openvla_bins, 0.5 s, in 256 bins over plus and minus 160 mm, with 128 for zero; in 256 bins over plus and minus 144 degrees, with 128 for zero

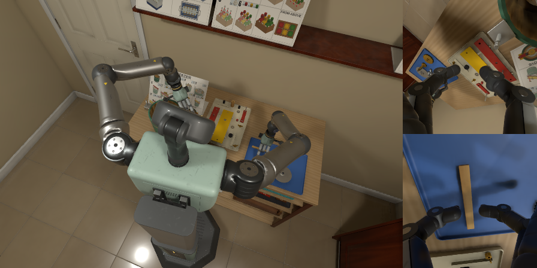R 407 91 1478, -6 59 81, -34 75 -57, 22, tips 0 -20 129, 23 97 134, 0 19 131, -23 102 130. L -88 -148 1294, 28 68 68, -32 -61 73, 26, tips 0 23 145, 23 -102 129, 0 -21 146, -23 -103 129. Base. Camera 1327, 3 -53 -85

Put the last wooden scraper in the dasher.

128 132 133 128 128 128 44 128 128 128 128 130 126 128 128 128 128 128 128 128 128 128 128 128 128 54 128 128 128 128 128 128 128 128 128 128 128 128 128 128 128
